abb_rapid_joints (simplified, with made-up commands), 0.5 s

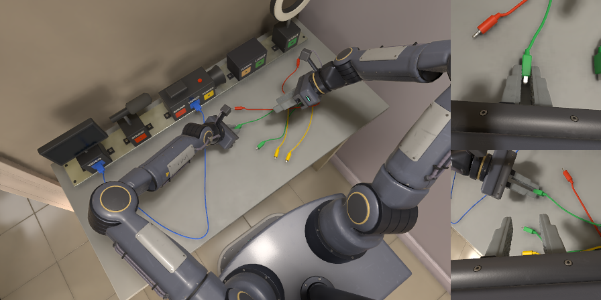R joints 31 20 4 115 40 44 94, 436 -240 175, 34 63 -70, 52 -74 -42, 34. L joints 9 78 41 86 124 -24 -32, 507 -125 18, 8 -64 -77, -99 -12 0, 10. Torso joints 519. Base. Camera 155 119 954, 31 -17 -94, -57 -82 -4
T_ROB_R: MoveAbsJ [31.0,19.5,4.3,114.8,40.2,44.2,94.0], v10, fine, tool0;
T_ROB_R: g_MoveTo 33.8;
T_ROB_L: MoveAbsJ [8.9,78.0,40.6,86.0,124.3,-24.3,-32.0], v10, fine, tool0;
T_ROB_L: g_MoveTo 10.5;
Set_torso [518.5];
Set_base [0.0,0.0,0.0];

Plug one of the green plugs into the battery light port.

T_ROB_R: MoveAbsJ [31.0,19.6,4.3,114.8,40.3,44.2,94.1], v10, fine, tool0;
T_ROB_L: MoveAbsJ [8.9,75.7,42.0,87.4,124.6,-25.4,-31.6], v20, fine, tool0;
T_ROB_L: g_MoveTo 0.3;
Set_base [-0.2,0.0,0.0];
